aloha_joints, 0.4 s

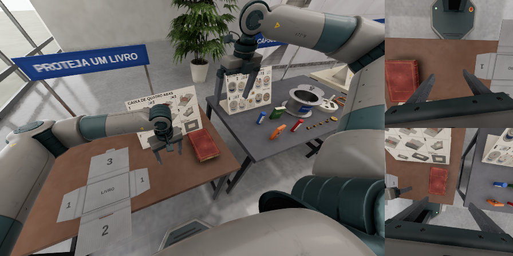R joints 116 62 -98 118 -72 98 -124, 495 -348 372, 0 0 -100, 0 -100 0, 128. L joints 78 12 -90 113 -102 93 -69, 461 -45 138, 1 0 -100, -17 99 0, 90. Torso joints 764. Base. Camera 131 -34 688, 63 -24 -74, -36 -93 0
[1.361, 0.205, -1.569, 1.974, -1.787, 1.617, -1.206, 0.70, 2.032, 1.080, -1.708, 2.054, -1.255, 1.709, -2.161, 1.00, 0.764, 0.000, 0.000, 0.000]

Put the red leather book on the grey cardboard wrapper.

[1.361, 0.210, -1.568, 1.979, -1.787, 1.615, -1.206, 0.70, 2.033, 1.075, -1.708, 2.056, -1.254, 1.709, -2.154, 1.00, 0.764, 0.010, -0.049, 0.018]
